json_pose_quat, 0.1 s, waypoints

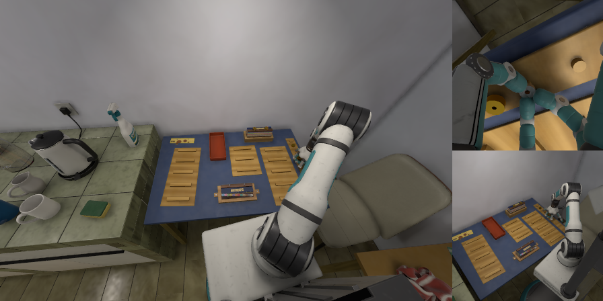R 461 -434 11, 0 0 -100, 1 100 0, 13, tips 0 -15 133, 107 -35 134, 8 12 133, -9 11 133, -107 -35 135. Base. Camera 16 165 844, 62 -16 -77, -24 -97 0
{"arm": {"position": [0.461, -0.434, 0.011], "rotation": [0.001, 0.003, 1.000, 0.000], "gripper": 0.013, "thumb": [0.000, -0.015, 0.133], "index": [0.107, -0.035, 0.134], "middle": [0.008, 0.012, 0.133], "ring": [-0.009, 0.011, 0.133], "little": [-0.107, -0.035, 0.135]}, "base": [0.000, 0.000, 0.000]}

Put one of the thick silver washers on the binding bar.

{"arm": {"position": [0.460, -0.433, 0.012], "rotation": [0.002, 0.007, 1.000, 0.000], "gripper": 0.010, "thumb": [0.000, -0.013, 0.132], "index": [0.102, -0.033, 0.138], "middle": [0.007, 0.010, 0.132], "ring": [-0.008, 0.010, 0.132], "little": [-0.106, -0.035, 0.135]}}
